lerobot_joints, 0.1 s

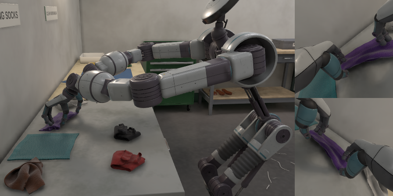R joints 111 45 -93 86 53 -52 53, 912 -237 837, 5 0 -100, 100 3 5, 37, tips 21 29 153, 30 87 154, 6 87 154. L joints 109 16 -88 67 49 -58 53, 965 -56 838, 5 0 -100, -99 16 -5, 36, tips 21 -30 153, 30 -87 154, 6 -86 154. Torso joints 391. Base. Camera 666 1332 1394, -12 -95 -30, -99 12 1
{"right_j1.pos": 111.2, "right_j2.pos": 45.2, "right_j3.pos": -92.7, "right_j4.pos": 86.3, "right_j5.pos": 52.7, "right_j6.pos": -52.1, "right_j7.pos": 53.1, "right_grip.pos": 31, "right_thumb_x.pos": 21.3, "right_thumb_y.pos": 29.4, "right_thumb_z.pos": 153.0, "right_index_x.pos": 30.2, "right_index_y.pos": 86.9, "right_index_z.pos": 154.1, "right_middle_x.pos": 5.9, "right_middle_y.pos": 87.1, "right_middle_z.pos": 154.0, "left_j1.pos": 109.1, "left_j2.pos": 15.6, "left_j3.pos": -88.0, "left_j4.pos": 66.9, "left_j5.pos": 49.1, "left_j6.pos": -57.6, "left_j7.pos": 53.1, "left_grip.pos": 31, "left_thumb_x.pos": 21.3, "left_thumb_y.pos": -29.7, "left_thumb_z.pos": 153.2, "left_index_x.pos": 29.8, "left_index_y.pos": -86.6, "left_index_z.pos": 154.4, "left_middle_x.pos": 5.7, "left_middle_y.pos": -86.4, "left_middle_z.pos": 154.4, "t1.pos": 391.3, "forward.pos": 0.0, "left.pos": 0.0, "turn_left.pos": 0.0}

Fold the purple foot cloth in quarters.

{"right_j1.pos": 111.6, "right_j2.pos": 45.5, "right_j3.pos": -92.3, "right_j4.pos": 87.0, "right_j5.pos": 53.0, "right_j6.pos": -52.7, "right_j7.pos": 53.0, "right_grip.pos": 36, "right_thumb_x.pos": 21.4, "right_thumb_y.pos": 27.2, "right_thumb_z.pos": 153.1, "right_index_x.pos": 30.2, "right_index_y.pos": 89.2, "right_index_z.pos": 154.1, "right_middle_x.pos": 5.9, "right_middle_y.pos": 88.5, "right_middle_z.pos": 154.0, "left_j1.pos": 109.5, "left_j2.pos": 15.9, "left_j3.pos": -87.7, "left_j4.pos": 67.8, "left_j5.pos": 49.2, "left_j6.pos": -58.3, "left_j7.pos": 53.2, "left_grip.pos": 35, "left_thumb_x.pos": 21.3, "left_thumb_y.pos": -27.3, "left_thumb_z.pos": 153.2, "left_index_x.pos": 29.8, "left_index_y.pos": -88.1, "left_index_z.pos": 154.4, "left_middle_x.pos": 5.7, "left_middle_y.pos": -87.9, "left_middle_z.pos": 154.5, "t1.pos": 391.3, "forward.pos": -0.1, "left.pos": 0.0, "turn_left.pos": 0.0}
